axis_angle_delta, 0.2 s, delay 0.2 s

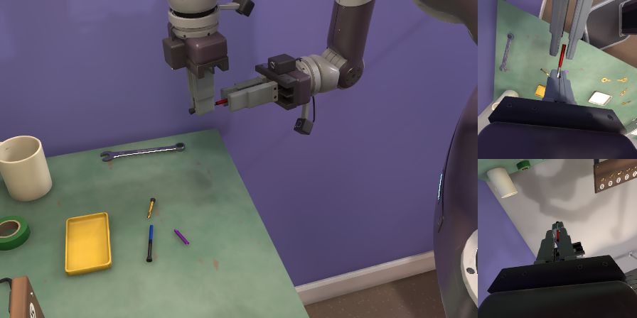R 480 -110 210, 53 85 1, -84 53 13, 14. L 508 -65 218, -2 -3 -100, -85 53 0, 5. Camera 166 476 614, 36 -70 -62, -89 -46 1

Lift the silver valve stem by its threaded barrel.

right position: 0.0 0.0 0.0; rotation: -0.54 -0.84 0.00 55.7
left position: 0.0 0.0 0.0; gripper: 0.0
